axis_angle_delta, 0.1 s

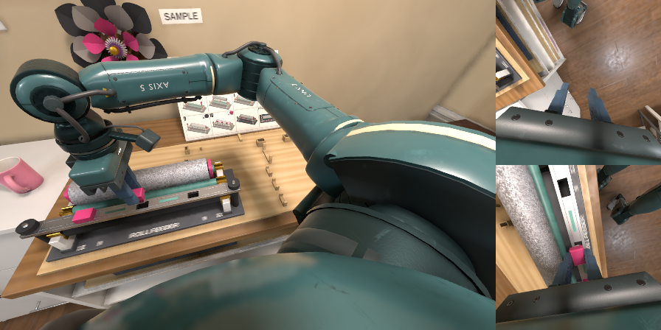R 407 -44 995, 0 0 -100, -87 50 0, 23. L 332 329 1046, 0 0 -100, -34 94 0, 37. Base. Head -45 45. Camera 87 -57 1294, 50 -50 -71, -71 -71 0

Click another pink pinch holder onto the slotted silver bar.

right position: -0.1 -0.1 -0.3; gripper: 0.0
head: 0.1 0.0
